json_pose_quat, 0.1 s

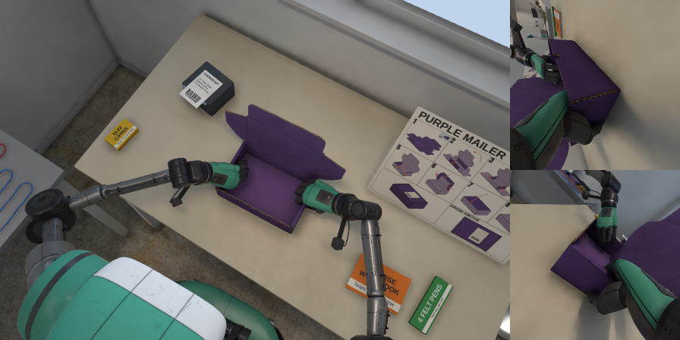R 527 -121 22, 8 20 -98, 3 98 21, 4, tips 16 39 122, 21 58 124, 4 59 124, -12 61 120, -28 62 109. L 531 117 23, 70 11 -70, 1 99 17, 4, tips 13 -37 123, 21 -57 125, 4 -56 124, -12 -57 120, -27 -62 109. Base. Camera 161 -153 1197, 31 17 -93, 45 -89 -1
{"right": {"position": [0.527, -0.121, 0.022], "rotation": [0.038, 0.021, 0.994, 0.103], "gripper": 0.004, "thumb": [0.016, 0.039, 0.122], "index": [0.021, 0.058, 0.124], "middle": [0.004, 0.059, 0.124], "ring": [-0.012, 0.061, 0.120], "little": [-0.028, 0.062, 0.109]}, "left": {"position": [0.531, 0.117, 0.023], "rotation": [0.379, 0.038, 0.922, 0.076], "gripper": 0.004, "thumb": [0.013, -0.037, 0.123], "index": [0.021, -0.057, 0.125], "middle": [0.004, -0.056, 0.124], "ring": [-0.012, -0.057, 0.120], "little": [-0.027, -0.062, 0.109]}, "base": [0.000, 0.000, 0.000]}

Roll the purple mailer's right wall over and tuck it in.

{"right": {"position": [0.529, -0.119, 0.022], "rotation": [0.053, 0.026, 0.993, 0.106], "gripper": 0.000, "thumb": [0.019, 0.059, 0.113], "index": [0.020, 0.046, 0.119], "middle": [0.004, 0.054, 0.122], "ring": [-0.012, 0.060, 0.120], "little": [-0.027, 0.061, 0.109]}, "left": {"position": [0.530, 0.119, 0.008], "rotation": [0.372, 0.038, 0.923, 0.087], "gripper": 0.000, "thumb": [0.018, -0.063, 0.111], "index": [0.020, -0.044, 0.120], "middle": [0.005, -0.052, 0.121], "little": [-0.028, -0.062, 0.109]}}
